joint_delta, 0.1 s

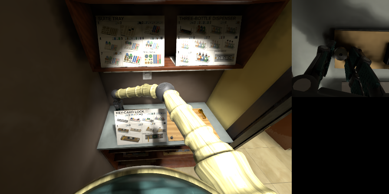R joints 87 -6 62 59 -77 -65 -103, 819 231 66, 0 0 -100, -26 -96 1, 32. Torso joints 838. Base. Camera 135 -4 845, 76 -3 -65, -5 -100 0

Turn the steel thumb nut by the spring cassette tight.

R495503515496487489248500 T496 B500500500
